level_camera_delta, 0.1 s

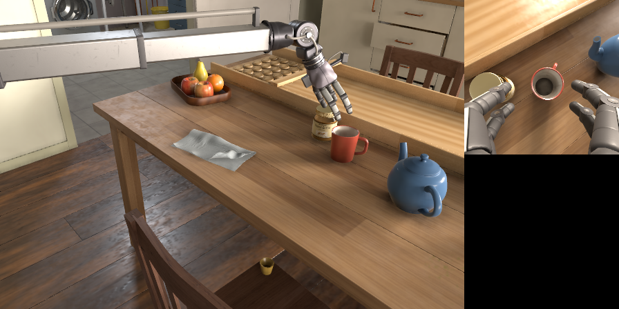R 304 496 1091, 49 87 1, 17 -8 -98, 88, tips 18 -52 146, 18 52 147, -18 52 147, -18 -52 147. Camera 1423, 0 52 86, 100 0 0

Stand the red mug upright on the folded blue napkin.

R528495489509515496501t500500500i500500500m500500500r500500500
